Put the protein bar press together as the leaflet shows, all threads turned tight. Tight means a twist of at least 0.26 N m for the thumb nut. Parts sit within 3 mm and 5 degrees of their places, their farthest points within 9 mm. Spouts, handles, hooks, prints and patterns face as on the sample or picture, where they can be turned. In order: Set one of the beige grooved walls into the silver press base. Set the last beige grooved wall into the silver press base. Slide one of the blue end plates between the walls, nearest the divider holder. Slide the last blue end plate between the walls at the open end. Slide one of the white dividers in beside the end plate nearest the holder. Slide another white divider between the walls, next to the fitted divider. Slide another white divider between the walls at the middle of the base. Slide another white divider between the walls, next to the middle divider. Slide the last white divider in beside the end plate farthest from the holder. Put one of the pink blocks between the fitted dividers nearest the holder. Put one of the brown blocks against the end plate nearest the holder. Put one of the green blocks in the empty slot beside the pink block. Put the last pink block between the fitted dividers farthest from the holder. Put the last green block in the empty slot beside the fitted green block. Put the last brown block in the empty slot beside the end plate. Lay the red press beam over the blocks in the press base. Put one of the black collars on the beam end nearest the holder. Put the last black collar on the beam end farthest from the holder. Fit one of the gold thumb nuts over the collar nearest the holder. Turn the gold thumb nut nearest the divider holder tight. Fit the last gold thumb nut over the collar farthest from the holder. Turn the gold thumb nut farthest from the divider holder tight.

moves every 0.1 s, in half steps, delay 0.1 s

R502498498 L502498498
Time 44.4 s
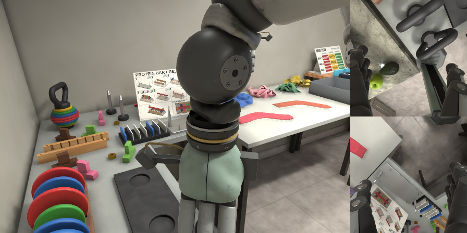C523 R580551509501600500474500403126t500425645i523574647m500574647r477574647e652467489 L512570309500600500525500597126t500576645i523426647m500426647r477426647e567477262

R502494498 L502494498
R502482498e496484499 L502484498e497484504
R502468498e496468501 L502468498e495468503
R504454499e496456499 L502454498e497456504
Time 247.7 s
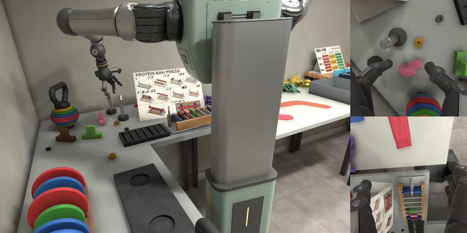C523 R594571576500600500541500409126t500425645i523574647m500574647r477574647e652474535 L409591555511599505488507401054t500537645i523399630m500465647r477398630e407498480

L447534504500464500500
L449534507502464500500
L449534507502464500500
L453534505502466500500
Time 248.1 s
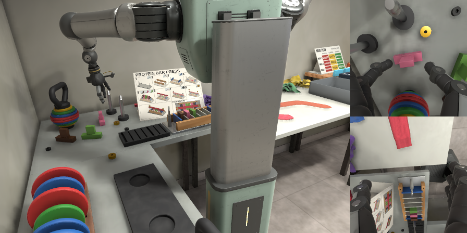C523 R594571576500600500541500409126t500425645i523574647m500574647r477574647e652474536 L397599557510599508515507401054t500537645i523399630m500465647r477398630e408502482

L461532502500472498500
L478530501500482498500
L492524499
L498514498502498502500
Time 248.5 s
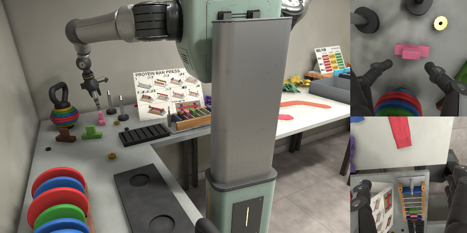C523 R594571576500600500541500409126t500425645i523574647m500574647r477574647e652474536 L388606558510599511535507407054t500537645i523399630m500465647r477398630e410508486

L500502498
hold
L503498496500500500500
hold
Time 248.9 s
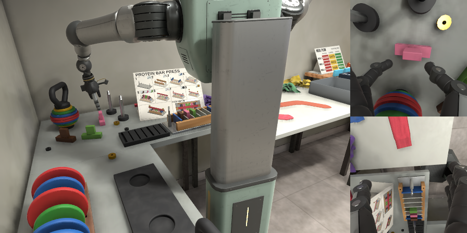C523 R594571576500600500541500409126t500425645i523574647m500574647r477574647e652474536 L388608558509599511536508407054t500537645i523399630m500465647r477398630e410509486

hold
hold
R502500498 L505496497
R504500499 L507496497
hold
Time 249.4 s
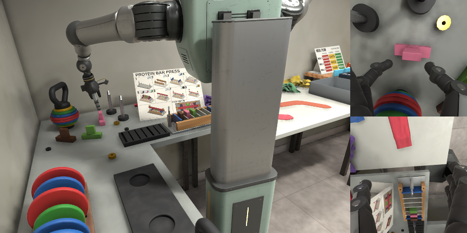C523 R594571576500600500542500409126t500425645i523574647m500574647r477574647e652474536 L388608558509599511536507407054t500537645i523399630m500465647r477398630e410509486

hold
hold
L503506496
L505518497
L505530497498500500500
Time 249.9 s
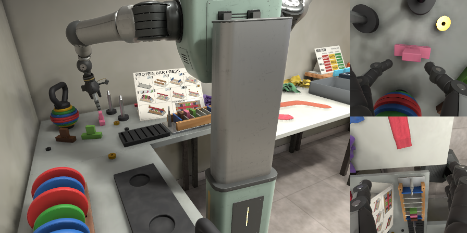C523 R595571576500600500541500409126t500425645i523574647m500574647r477574647e652474536 L388609558509599511536507407054t500537645i523399630m500465647r477398630e410509486

L505536495
L505534495500498500500
L503528496
L501524496
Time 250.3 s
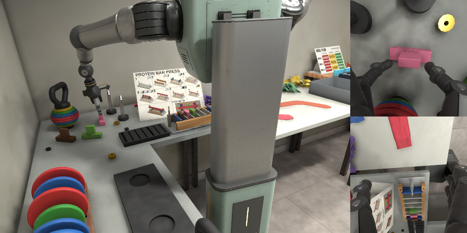C523 R595571576500600500541500409126t500425645i523574647m500574647r477574647e652474536 L389616558509599510537506407054t500537645i523399630m500465647r477398630e412513488

L502516498
L502508498
hold
L503498496
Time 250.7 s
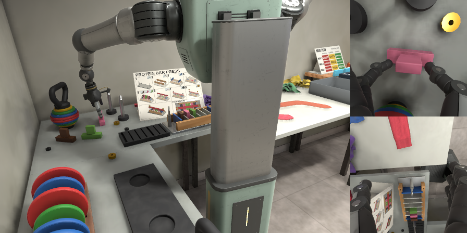C523 R595571576500600500541500409126t500425645i523574647m500574647r477574647e652474536 L389620558509599511537506407054t500537645i523399630m500465647r477398630e413516489

Lt500499500m500502500
Lt500495500m500505500
hold
Lt500495500m500505500
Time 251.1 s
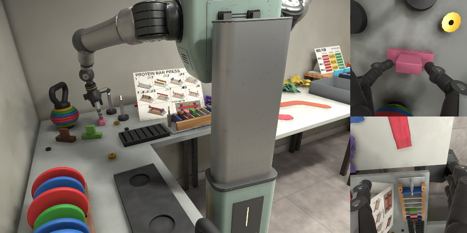C523 R595571576500600500541500409126t500425645i523574647m500574647r477574647e652474536 L389621558509599511537507407052t500536645i523399630m500466647r477398630e413516489

Lt500495500m500505500
Lt500495500m500505500
Lt500495500m500505500
Lt500499500m500501500
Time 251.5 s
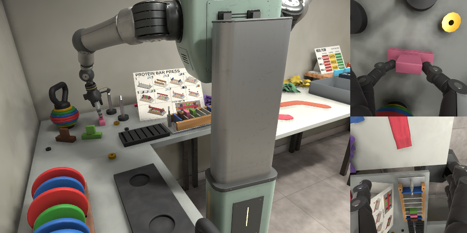C523 R595571576500600500541500409126t500425645i523574647m500574647r477574647e652474536 L389621558509599511537507407041t500531645i523399630m500472647r477398630e413516489

Lt500489497i500501500m500519494r500501501
Lt500476492i500503503m500536484r500504503
Lt500467485i500506505m500547473r500507506
Li500506505m500545475r500506505
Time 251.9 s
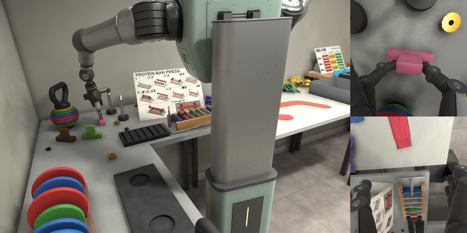C523 R595571576500600500541500409126t500425645i523574647m500574647r477574647e652474536 L389621558509599511537507407036t500529645i523402633m500475646r477401632e413516489

Lt500467485i500506505m500546474r500506505
Lt500468486i500506504r500507505
hold
L502494498i500503502
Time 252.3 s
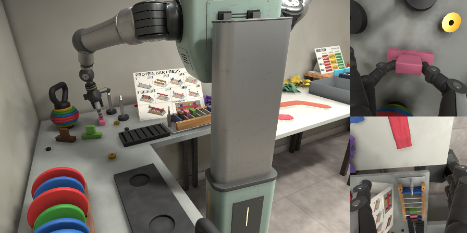C523 R595571576500600500541500409126t500425645i523574647m500574647r477574647e652474536 L389621558509599511537506407035t500528644i523410639m500475646r477408638e413516489

L502484498i500505503r500504502
L505472497500502500500
L514458488500510500500r500504503
L525444479500520500500i500503501r500505503
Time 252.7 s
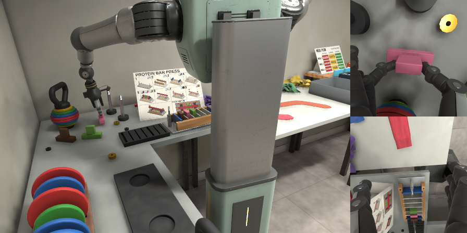C523 R595571576500600500541500409126t500425645i523574647m500574647r477574647e652474536 L390617558509599510535506407035t500528644i523414642m500475646r477413641e412514488

L537432471500528500500
L543428468500532500500i500503501r500500499
L547428466500536500500i500504502r500500499
L549432469500536500500i500505502r500502500
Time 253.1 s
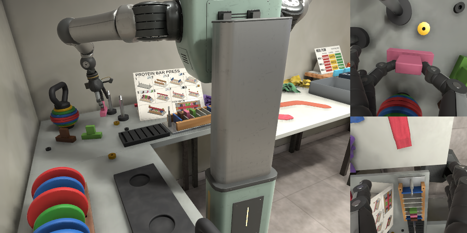C523 R595571576500600500541500409126t500425645i523574647m500574647r477574647e652474536 L397603552511599508514507401035t500528644i523418643m500475646r477417643e406506479

Re495500503 L552440473500536500500r500505502e492466483
L555450480500536500500
L557462484498536500500
L561468487498536500500e506478511
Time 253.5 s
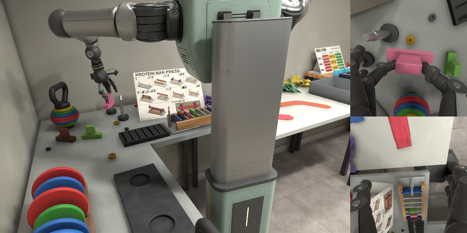C523 R595571576500600500541500409126t500425645i523574647m500574647r477574647e652474536 L409591547512599505487507401035t500528644i523422645m500475646r477421644e403499472

L564472489500536500500e506470511
L564476491500536500500
L564480493500536500500
L564484493500536498500e513476524
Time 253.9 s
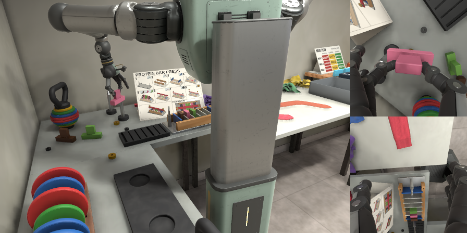C523 R595571576500600500541500409126t500425645i523574647m500574647r477574647e652474535 L422585545513599502461507408035t500528644i523422645m500475646r477421644e404494473

L565486495500536498500e516472529
L565486497500536500500
L565488495500536500500
L567490498500536500500
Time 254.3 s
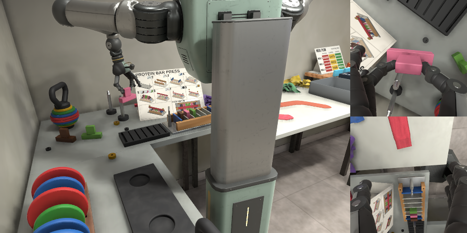C523 R595571576500600500541500409126t500425645i523574647m500574647r477574647e652474536 L436583545513599498437507422035t500528644i523422645m500475646r477421644e406489477

L567492498500536500500
L569492498500536500500
L569494500500536498500
L569496500500536498500e532488545
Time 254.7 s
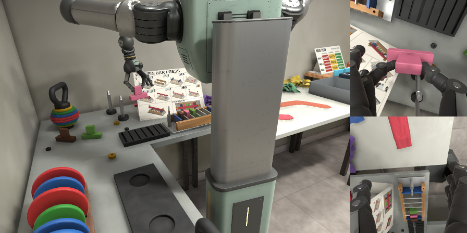C523 R595571576500600500541500409126t500425645i523574647m500574647r477574647e652474536 L450581545512599494418506442035t500528644i523422645m500475646r477421644e410488484

L567496500500536500500
L567496500500536500500
L569498500500536500500
L568498502500536500500
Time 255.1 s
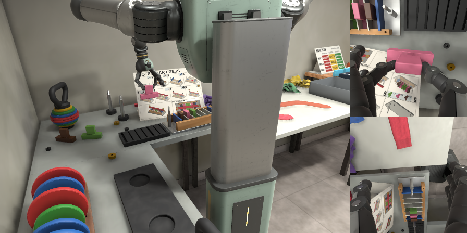C523 R595571576500600500541500409126t500425645i523574647m500574647r477574647e652474536 L465581546510599491406507467035t500528644i523422645m500475646r477421644e417486493

L568498502500536500500
L569498500500536500500e548490545
L567500500502536498500e551490542
L567500500502536498500
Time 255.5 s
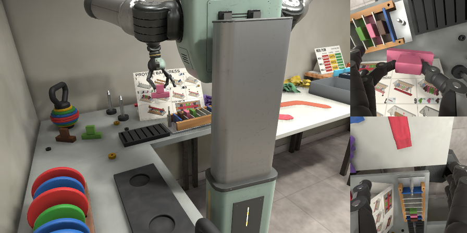C523 R595571576500600500541500409126t500425645i523574647m500574647r477574647e652474536 L480581547507599488400506494035t500528644i523422645m500475646r477421644e426484503

L567500500500536500500
L566500502500536500500
L564502501500536500500
L563504501500534500500
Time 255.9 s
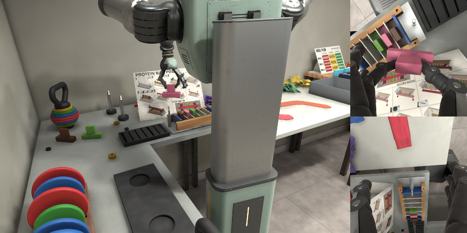C523 R595571576500600500541500409126t500425645i523574647m500574647r477574647e652474535 L495582548504599487402507521035t500528644i523422645m500475646r477421644e437483512

L565504499500536498500
L565504499502536498500
L565506499502536500500
L565508499500536500500e575496527
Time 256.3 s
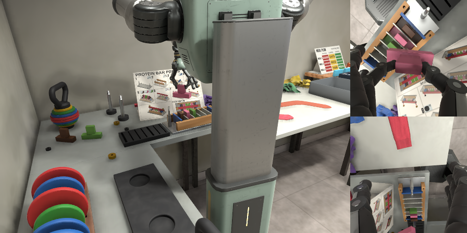C523 R595571576500600500541500409126t500425645i523574647m500574647r477574647e652474535 L509583548500599487412507546035t500528644i523422645m500475646r477421644e450483519

L563510499500536500500
L561512501502536500500
L559518500502536498500
L557524500500536498500
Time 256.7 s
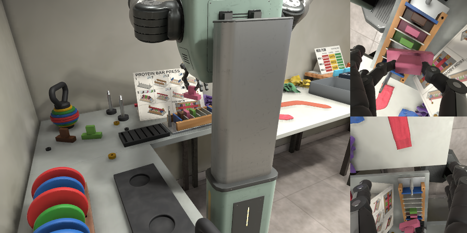C523 R595571576500600500541500409126t500425645i523574647m500574647r477574647e652474536 L523586549496599487428506569035t500528644i523422645m500475646r477421644e465482524

L553532500500536500500
L549542497502536500500
L543544496502532500500
L535540499500526500500
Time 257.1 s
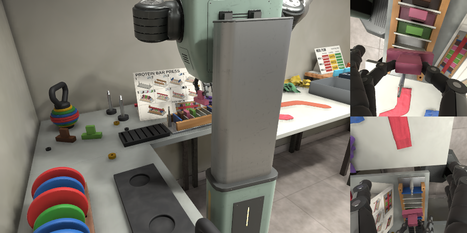C523 R595571576500600500541500409126t500425645i523574647m500574647r477574647e652474536 L535594550493599488449507586035t500528644i523422645m500475646r477421644e480486527

L520534499500516498500
L507526497
L498512498
hold
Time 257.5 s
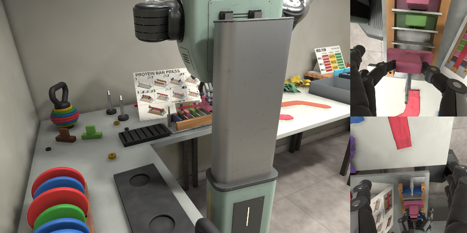C523 R595571576500600500541500409126t500425645i523574647m500574647r477574647e652474536 L539601550492599489457507590035t500528644i523422645m500475646r477421644e487491528

hold
hold
hold
hold
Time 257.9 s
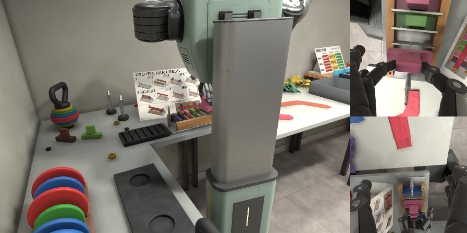C523 R595571576500600500542500409126t500425645i523574647m500574647r477574647e652474536 L539601550492599489457507590035t500528644i523422645m500475646r477421644e487491528

L496498497
L494498497500502502500
hold
L499498496500500500500
hold
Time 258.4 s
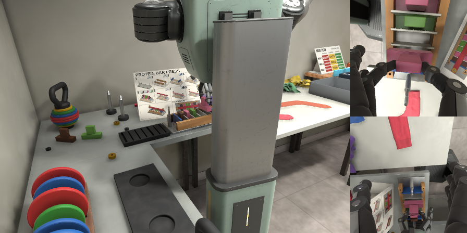C523 R595571576500600500541500409126t500425645i523574647m500574647r477574647e652474536 L538601550492599489458507591035t500528644i523422645m500475646r477421644e487491528

hold
L496504499502500502500
L494510501504500503500
L496514499504500503500
L496516497
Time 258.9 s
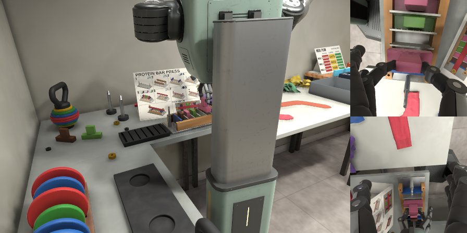C523 R595571576500600500541500409126t500425645i523574647m500574647r477574647e652474536 L538603550491599490458505590035t500528644i523422645m500475646r477421644e488492528

L498522498
L498530498
L498540498
L498542498e506544501
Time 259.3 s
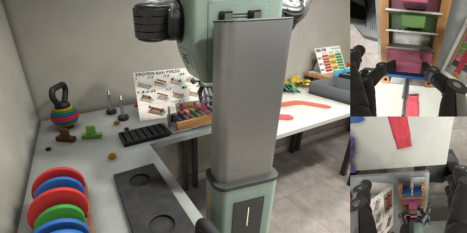C523 R595571576500600500541500409126t500425645i523574647m500574647r477574647e652474536 L538608550490599490458505590035t500528644i523422645m500475646r477421644e489496528

L498534498e502546502
L498522498e502532500
Le502518500
L499502496t500475491m500537483
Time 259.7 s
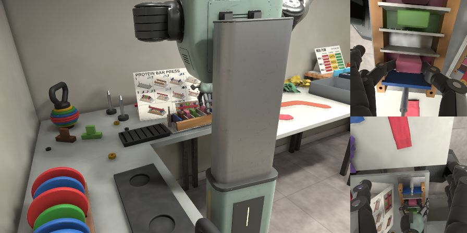C523 R595571576500600500541500409126t500425645i523574647m500574647r477574647e652474536 L538616551490599490458505590035t500527644i523422645m500475646r477421644e489504528

Lt500491498m500514496
Lt500501500m500500501
hold
Lt500501500m500500499
Lm500500499
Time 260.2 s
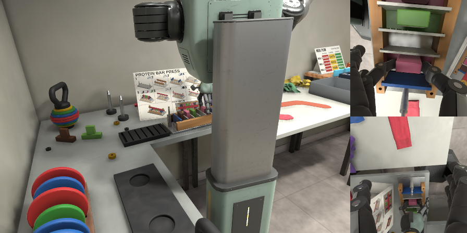C523 R595571576500600500541500409126t500425645i523574647m500574647r477574647e652474536 L538616551490599491458504591039t500529644i523422645m500472647r477421644e489504528

Lt500503500m500498499
Lt500507500i500492496m500493500r500492496
Lt500509500i500486493m500493500r500487493
L498498498t500505501i500486492r500486492
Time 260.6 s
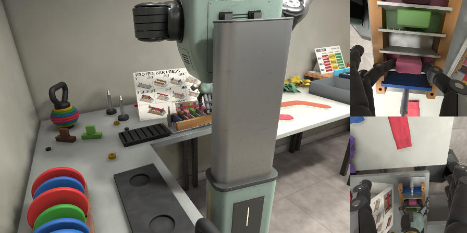C523 R595571576500600500541500409126t500425645i523574647m500574647r477574647e652474536 L538616550490599490458504591047t500533644i523419643m500468646r477418643e489505528

Lt500502501i500487491r500487491
Li500488491m500499501r500489492
Lr500491493
Li500494496
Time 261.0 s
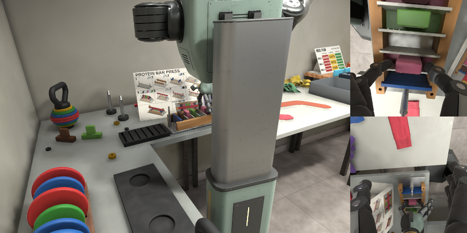C523 R595571576500600500541500409126t500425645i523574647m500574647r477574647e652474536 L538616550490599490458504591054t500537645i523402633m500465647r477402633e489505528

Li500497498
hold
Lr500499499
L498496498
L498486498
L493474495t500501500
